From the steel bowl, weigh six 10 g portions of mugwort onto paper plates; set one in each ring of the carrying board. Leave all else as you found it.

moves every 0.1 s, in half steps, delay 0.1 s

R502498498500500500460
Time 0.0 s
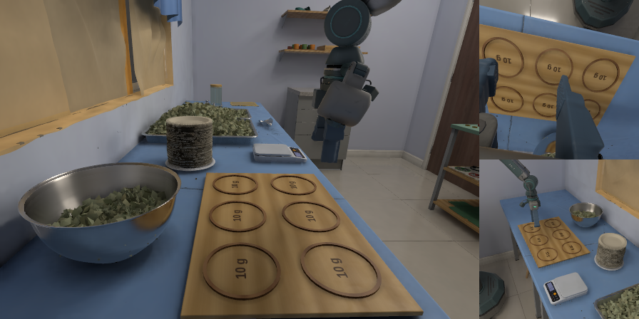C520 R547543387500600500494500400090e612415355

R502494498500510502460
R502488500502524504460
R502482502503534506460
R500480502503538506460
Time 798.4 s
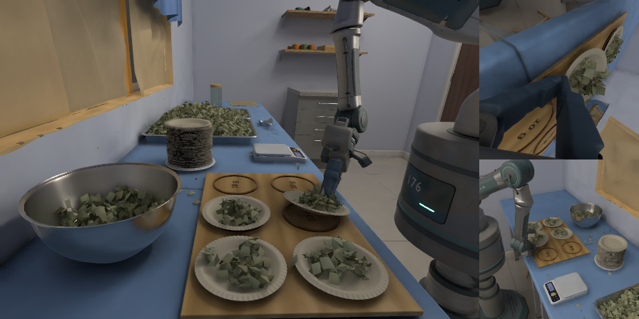C520 R557576410460567437464425444000e576439460

R490496480
R491498482501502502500
R491498482
R495496484
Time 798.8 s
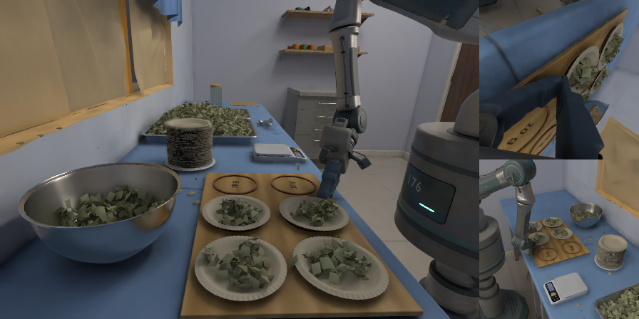C520 R555576406460567437464426444000e573439456

R504484502
R515466519
R520434527
R516416521
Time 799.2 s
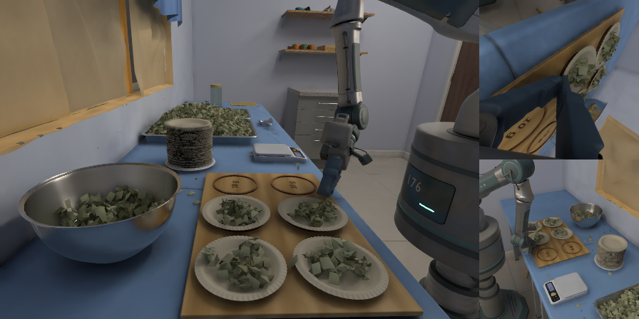C520 R556572408459567438464426444000e575436456

R508436509
R503472501
R501496497
hold
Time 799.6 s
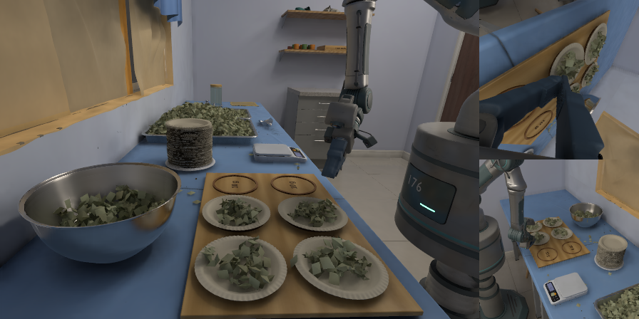C520 R557562410459567438464426444000e583424452

hold
R477492508515500497500
R451488520531502496500
R434482524540502495500
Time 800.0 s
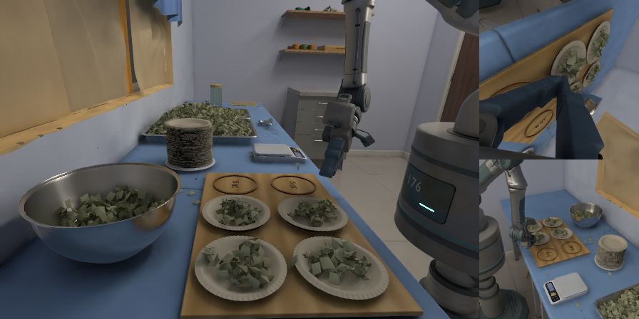C520 R554561412460571442463429440000e582423451

R437484525538504496500
R437482527536508496500
R437482527534510497500
R436480526529512497500
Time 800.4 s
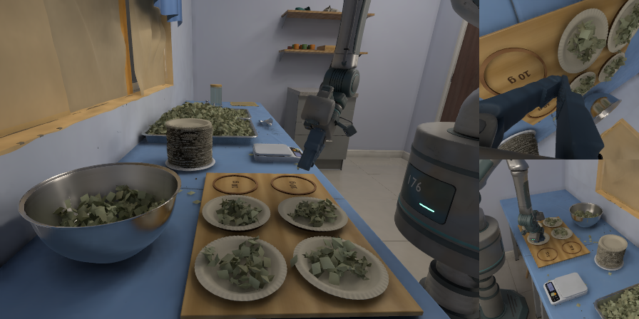C520 R541559417461584463459448425000e581412434

R438480526528514498500
R438480527525516497500
R437480526525518497500
R437480526523520497500
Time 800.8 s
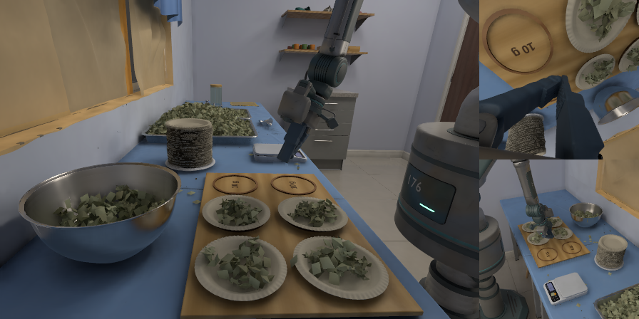C520 R528555422461590483450463422000e580407422

R436480526522522498500
R437480527517524499500
R438478527514526498500
R437478527514526497500
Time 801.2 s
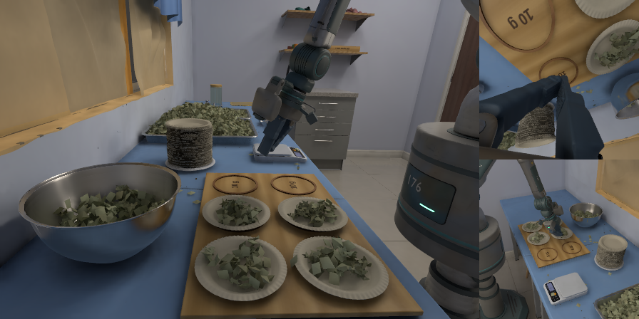C520 R515552427461592501437475426000e578406415

R437476526513528498500
R437476527510530498500
R437476527507530498500
R438478527504530498500
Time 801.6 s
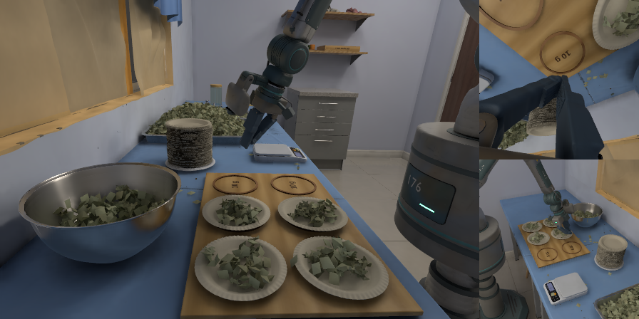C520 R502549433465592516423481439000e575408411

R439478527503532499500
R439478525501534498500
R438478525498536499500
R439480525496536500500
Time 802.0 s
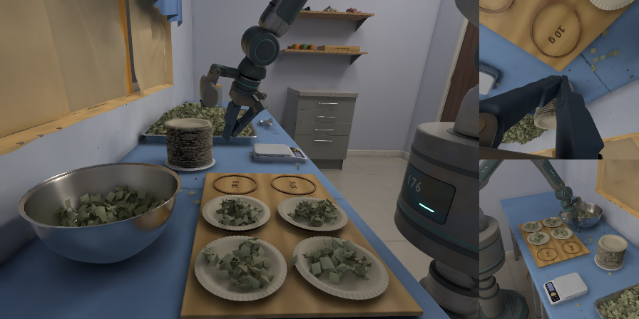C520 R490545438471593524411484457000e570412410

R442480526494534500500
R441480524492534500500
R441480523489534502500
R439480524488534502500
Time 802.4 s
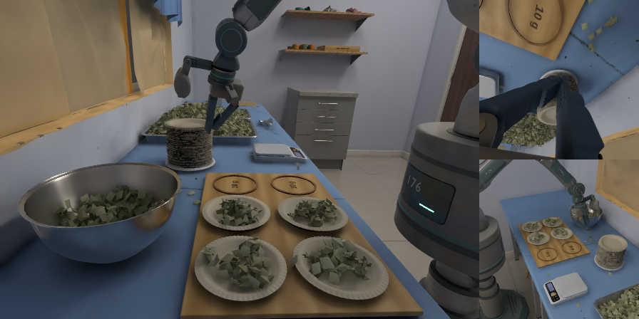C520 R477541443478594525403483481000e564419411

R439480524486534503500
R439480521484532503500
R440482521482530504500
R440480523480528506500
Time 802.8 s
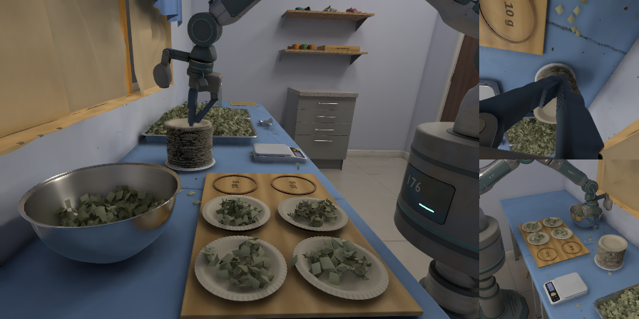C520 R465538448483597519402481506000e558428415

R439482524477528507500
R437484524475526511500
R443488521478522509500
R463490510486512508500
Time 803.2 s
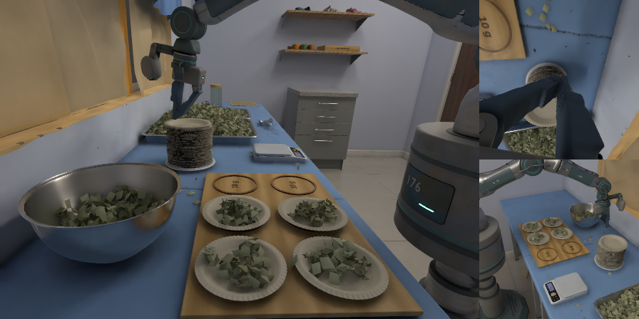C520 R452535453481598507406480528000e552441421

R486494502
R501494497499500503500
hold
hold
